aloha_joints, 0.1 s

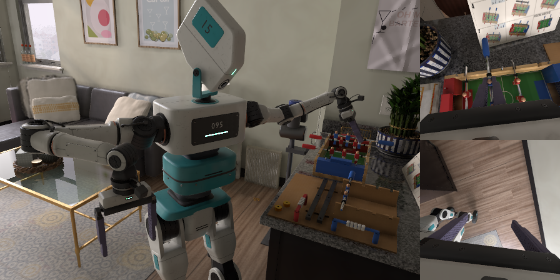R joints 51 99 -47 133 -83 89 -144, 287 -389 78, 0 0 -100, 0 -100 0, 128. L joints 127 114 -86 59 -107 86 -31, 200 853 133, 47 25 -85, 48 -88 1, 12. Torso joints 384. Base. Camera 1029 -631 655, -78 53 -34, 56 83 2
[2.213, 1.984, -1.503, 1.029, -1.863, 1.502, -0.539, 0.09, 0.885, 1.727, -0.828, 2.318, -1.455, 1.550, -2.514, 1.00, 0.384, 0.000, 0.000, 0.000]

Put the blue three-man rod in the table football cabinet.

[2.220, 2.015, -1.562, 1.046, -1.838, 1.452, -0.539, 0.00, 0.885, 1.727, -0.829, 2.318, -1.456, 1.549, -2.514, 1.00, 0.384, 0.000, 0.000, 0.000]
